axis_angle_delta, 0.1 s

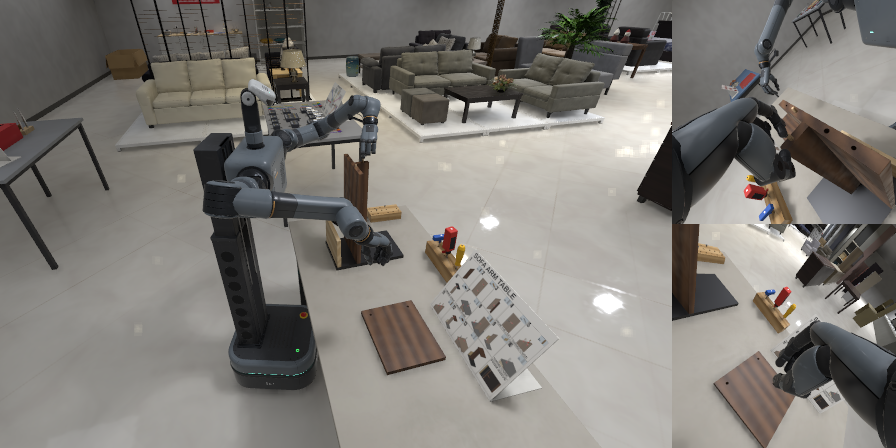R 498 -343 1064, 1 0 -100, 80 60 0, 10, tips 17 33 123, 25 60 125, 6 60 125, -14 61 121. L 472 153 1216, -1 -12 -99, 0 99 -12, 8, tips 17 -29 108, 25 -64 110, 6 -44 75, -13 -41 66. Base. Camera 434 -1231 1799, -6 83 -56, 100 6 -1

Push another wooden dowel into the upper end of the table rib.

right position: 0.1 0.0 0.0; gripper: 1.0; thumb: 0.0 0.1 0.1; index: 0.0 0.0 0.0; middle: 0.0 0.0 0.0; ring: 0.0 0.0 0.0
left position: 0.0 0.1 -0.4; rotation: 0.04 0.65 -0.76 0.1; gripper: 0.8; thumb: 0.0 0.0 0.0; index: 0.0 0.1 0.0; middle: 0.0 0.0 0.0; ring: 0.0 0.0 0.0
base: 0.0 0.0 0.0
